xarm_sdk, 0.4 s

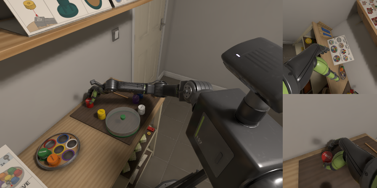R 531 -600 68, 58 11 -81, 18 -98 0, 54, tips 15 12 125, 24 81 125, 6 82 125, -10 40 66, -21 39 60. L 393 305 299, 45 -89 -10, -84 -45 30, 96, tips 15 12 123, 21 -106 124, 4 -106 125, -13 -107 122, -28 -104 102. Base. Camera 404 241 795, -19 -74 -64, -98 21 4
right.set_servo_cartesian([530.9, -599.9, 68.3, -180.0, -36.0, 10.3])
right.set_gripper_position(481)
right.move_thumb(15.2, 12.2, 124.5)
right.move_index(24.0, 81.5, 125.4)
right.move_middle(6.3, 81.6, 125.3)
right.move_ring(-9.7, 39.8, 65.8)
right.move_little(-21.3, 39.5, 59.6)
left.set_servo_cartesian([392.6, 304.9, 299.3, 107.5, -71.6, 10.1])
left.set_gripper_position(850)
left.move_thumb(15.0, 12.0, 123.1)
left.move_index(21.1, -105.6, 124.2)
left.move_middle(4.0, -106.2, 125.3)
left.move_ring(-12.6, -106.9, 121.5)
left.move_little(-28.2, -104.4, 102.2)
base.move(0.0, 0.0, 0.0)

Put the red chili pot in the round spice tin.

right.set_servo_cartesian([536.1, -598.1, 53.9, -180.1, -36.0, 10.3])
right.set_gripper_position(486)
right.move_thumb(15.3, 12.3, 124.6)
right.move_index(23.9, 82.2, 125.4)
right.move_middle(6.4, 82.3, 125.3)
right.move_ring(-9.7, 39.7, 65.7)
right.move_little(-20.7, 39.6, 59.0)
left.set_servo_cartesian([392.6, 305.0, 299.3, 107.4, -71.6, 10.2])
